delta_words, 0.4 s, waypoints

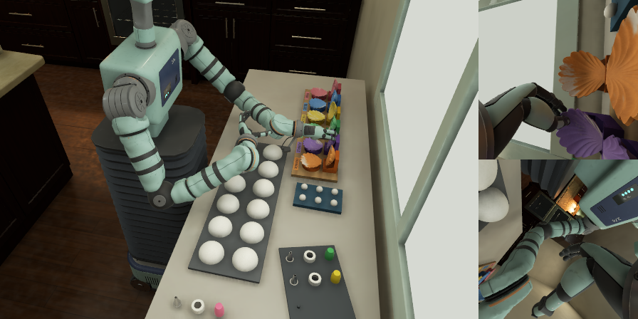R 62 757 1052, 69 9 72, -69 -22 69, 81, tips 12 -13 102, 18 92 102, 3 92 103. L 333 848 1084, 81 50 30, -57 57 59, 8, tips 13 -28 105, 19 -48 106, 3 -50 105. Base. Camera 1811, 0 66 75, 100 1 0

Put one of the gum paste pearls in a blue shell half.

R up 1 near 2 close 1t500500500i500501500m500500500 L left 24 up 20 near 9 open 27t500512499i499486499m500487500 B500500500
